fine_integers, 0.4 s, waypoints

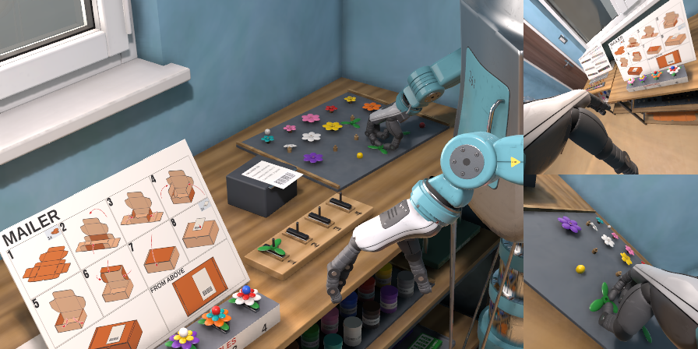R 157 -532 4, 0 0 -100, 61 -79 0, 0, tips 18 34 106, 19 55 108, 7 44 70. L 408 387 293, 0 0 -100, -99 12 0, 96, tips 15 12 123, 21 -106 124, 4 -106 125. Base. Camera 654 1257 971, -9 -87 -49, -99 13 -4
15652,-53223,392,-29743,-10084,-30,10,1792,3429,10621,1915,5507,10769,675,4372,7034,40844,38738,29346,-20829,23460,44,9600,1521,1198,12310,2118,-10567,12423,410,-10621,12529,0,0,0

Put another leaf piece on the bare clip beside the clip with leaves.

15652,-53223,792,-29683,-10205,-11,13,1845,3786,10438,1980,5101,10571,677,4376,6532,40918,38790,29368,-20843,23489,-71,9600,1521,1198,12310,2118,-10567,12423,410,-10621,12529,7,-12,5
